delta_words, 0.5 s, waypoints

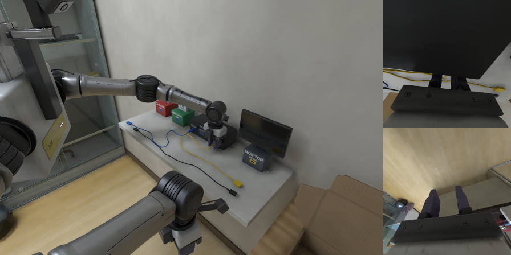R -25 509 286, 0 100 0, 50 0 -86, 36. L 103 598 799, -1 100 0, 69 0 -72, 20. Base. Camera 637, 0 53 85, 100 0 0

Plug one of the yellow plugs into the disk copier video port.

R right 0 L right 8 away 8 tipaway 0 close 20 B500500500
